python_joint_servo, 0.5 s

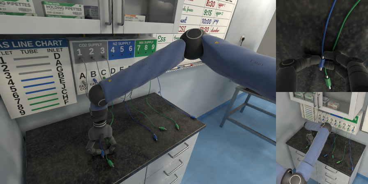R joints 105 5 -126 82 -56 23 -80, 826 69 3, -6 3 -100, -38 -93 0, 6, tips 0 -15 157, 15 12 160, -15 15 159. Torso joints 684. Base. Camera 367 320 644, 60 -64 -47, -70 -71 7
arm.servo_j([1.834, 0.091, -2.206, 1.427, -0.984, 0.405, -1.399])
arm.gripper.move(0.006)
arm.move_thumb(0.000, -0.015, 0.157)
arm.move_index(0.015, 0.012, 0.160)
arm.move_middle(-0.015, 0.015, 0.159)
torso.move(0.684)
base.move(0.000, 0.000, 0.000)

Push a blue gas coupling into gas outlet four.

arm.servo_j([1.849, 0.096, -2.198, 1.437, -0.992, 0.411, -1.396])
arm.gripper.move(0.000)
arm.move_thumb(0.000, -0.003, 0.150)
arm.move_index(0.015, 0.001, 0.154)
arm.move_middle(-0.015, 0.003, 0.154)
